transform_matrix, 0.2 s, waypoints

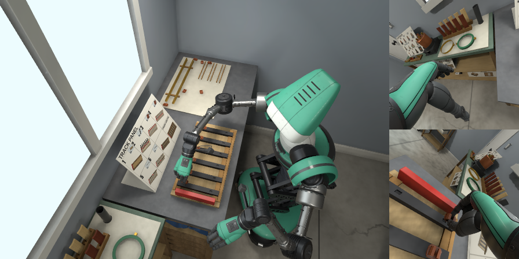R 632 74 878, 12 9 -99, 41 90 13, 2, tips 15 36 124, 16 60 125, 7 45 63, -10 43 56, -22 41 51. L 515 387 1026, 1 -1 -100, -99 -17 -1, 96, tips 15 12 123, 21 -106 124, 4 -106 125, -13 -107 122, -28 -104 102. Base. Camera 662 646 2046, -8 -60 -80, -99 14 0
right matrix: -0.906 0.407 0.115 0.632 0.418 0.903 0.094 0.074 -0.065 0.134 -0.989 0.878; gripper: 0.002; thumb: 0.015 0.036 0.124; index: 0.016 0.060 0.125; middle: 0.007 0.045 0.063; ring: -0.010 0.043 0.056; little: -0.022 0.041 0.051
left matrix: 0.171 -0.985 0.010 0.515 -0.985 -0.171 -0.006 0.387 0.008 -0.009 -1.000 1.026; gripper: 0.096; thumb: 0.015 0.012 0.123; index: 0.021 -0.106 0.124; middle: 0.004 -0.106 0.125; ring: -0.013 -0.107 0.122; little: -0.028 -0.104 0.102
base: 0.000 0.000 0.000

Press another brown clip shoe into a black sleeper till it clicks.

right matrix: -0.904 0.410 0.122 0.636 0.422 0.901 0.099 0.078 -0.070 0.141 -0.988 0.866; gripper: 0.000; thumb: 0.016 0.044 0.121; index: 0.017 0.051 0.123
left matrix: 0.171 -0.985 0.010 0.515 -0.985 -0.171 -0.007 0.386 0.008 -0.009 -1.000 1.026
